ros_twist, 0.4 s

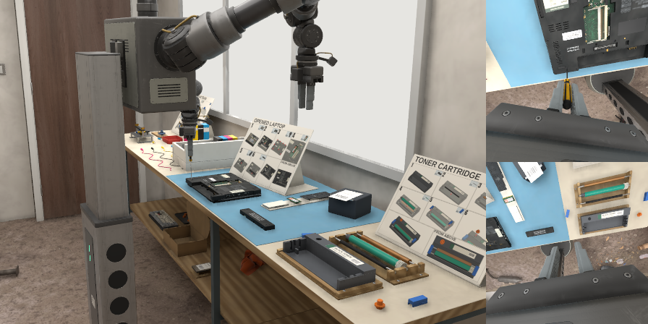R 449 -290 1242, 0 0 -100, -1 -100 0, 30. L 363 425 956, 0 0 -100, -44 -90 0, 14. Base. Camera -498 -1609 1457, 47 85 -24, 88 -48 0

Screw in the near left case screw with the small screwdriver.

right_twist: {linear: {x: 0.000, y: 0.000, z: 0.000}, angular: {x: 0.00, y: 0.00, z: 0.00}}
right_gripper: {position: 0.030}
left_twist: {linear: {x: 0.000, y: -0.004, z: -0.001}, angular: {x: 0.00, y: 0.00, z: 2.15}}
left_gripper: {position: 0.000}
cmd_vel: {linear: {x: 0.000, y: 0.000}, angular: {z: 0.000}}
